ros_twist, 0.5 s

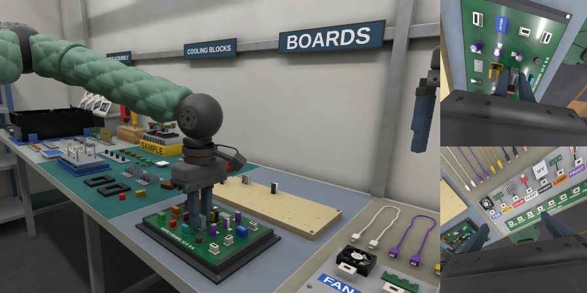R 740 8 231, 0 0 -100, 0 -100 0, 110. L 554 359 33, 0 0 -100, -96 -29 0, 21. Camera 332 -116 308, 48 85 -23, 87 -49 1

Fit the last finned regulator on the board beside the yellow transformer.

right_twist: {linear: {x: -0.001, y: 0.000, z: 0.001}, angular: {x: 0.00, y: 0.00, z: 0.00}}
right_gripper: {position: 0.110}
left_twist: {linear: {x: 0.017, y: 0.015, z: 0.064}, angular: {x: 0.00, y: 0.00, z: 0.00}}
left_gripper: {position: 0.021}
